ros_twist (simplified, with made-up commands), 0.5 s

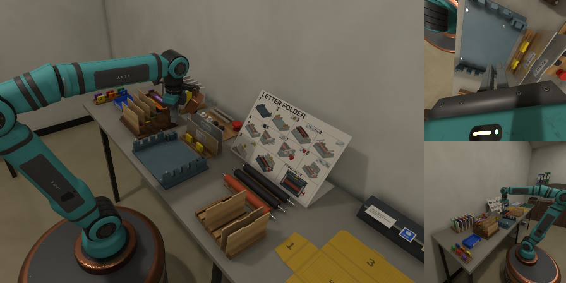R 416 -37 196, 0 1 -100, 88 47 1, 8. Camera -162 -809 802, 58 56 -59, 72 -69 6

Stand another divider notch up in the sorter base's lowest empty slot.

twist: {linear: {x: -0.047, y: -0.237, z: -0.002}, angular: {x: 0.00, y: 0.01, z: 0.51}}
gripper: {position: 0.020}
